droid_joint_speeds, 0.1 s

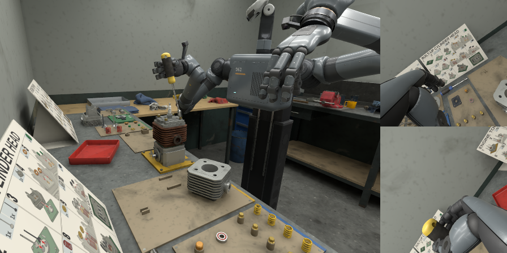R joints 23 36 -28 138 3 -59 143, 554 -50 366, 52 86 4, 84 -49 -23, 25, tips 17 24 124, 25 65 125, 6 66 124, -14 63 120. L joints 24 103 -4 118 90 -70 36, 539 371 326, 0 0 -100, -100 0 0, 96, tips 17 13 122, 29 -106 123, 6 -107 125, -18 -107 121. Torso joints 671. Base. Camera 976 585 379, -62 -73 -29, -77 64 4

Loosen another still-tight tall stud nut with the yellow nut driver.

[0.22, -0.18, -0.36, 0.02, -0.65, -0.67, 0.15, 0.89, 0.000, 0.000, 0.000, 0.000, 0.000, 0.000, 0.000, 0.000, 0.000, 0.000, 0.000, 0.000, -0.09, 0.05, 0.08, 0.01, 0.04, 0.04, 0.00, 0.00, 0.000, 0.000, 0.000, 0.000, 0.000, 0.000, 0.000, 0.000, 0.000, 0.000, 0.000, 0.000, 0.000, 0.000, 0.000, 0.00]
